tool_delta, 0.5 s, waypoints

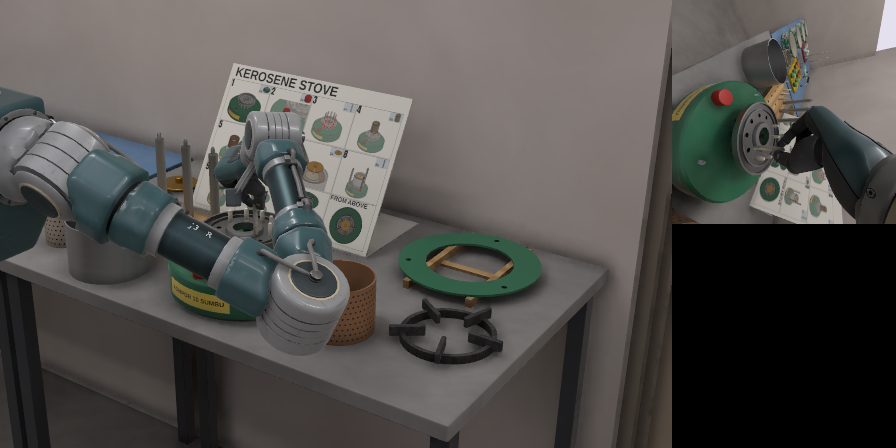R -128 663 1589, 27 82 51, -84 -5 53, 0, tips 15 36 125, 16 55 126, 6 44 66, -9 41 59, -21 40 54. Base. Camera 840, 0 40 91, 100 -1 0

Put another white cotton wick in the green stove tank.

R503498505500500500501t501506498i501493498m500500500r500500500l500500500 B500500500
